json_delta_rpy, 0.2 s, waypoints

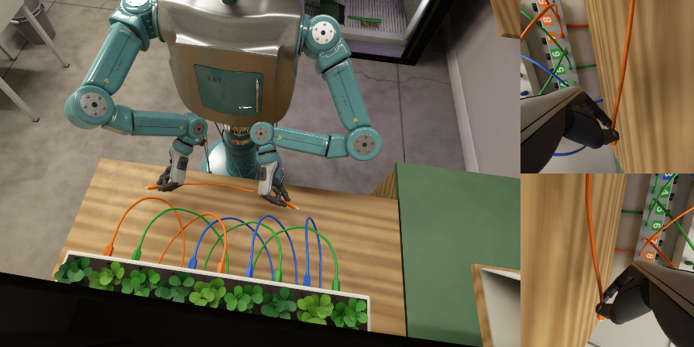R 414 -179 68, 31 -72 -62, 92 39 1, 0, tips 16 38 124, 16 57 125, 6 45 63. L 414 216 84, 27 74 -62, -92 39 6, 0, tips 15 -38 125, 16 -56 126, 6 -45 62. Base. Camera 767 159 975, -44 -3 -90, -14 99 3

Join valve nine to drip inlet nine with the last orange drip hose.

{"right": {"position": {"x": 6.8, "y": -17.6, "z": 10.7}, "rotation": {"roll": 1.0, "pitch": 1.0, "yaw": 8.5}, "thumb": {"thumb_x": 0.1, "thumb_y": 3.5, "thumb_z": -1.0}, "index": {"index_x": 1.0, "index_y": -5.0, "index_z": -1.1}, "middle": {"middle_x": 0.0, "middle_y": 0.0, "middle_z": 2.0}}, "left": {"position": {"x": 8.8, "y": -36.2, "z": 28.9}, "rotation": {"roll": 0.6, "pitch": 3.1, "yaw": -8.5}, "thumb": {"thumb_x": 1.0, "thumb_y": -9.2, "thumb_z": -3.2}, "index": {"index_x": 1.9, "index_y": 8.3, "index_z": -2.1}, "middle": {"middle_x": 0.0, "middle_y": 0.6, "middle_z": 1.6}}, "base": {"forward": 0.0, "left": 0.2, "turn_left": 0.0}}
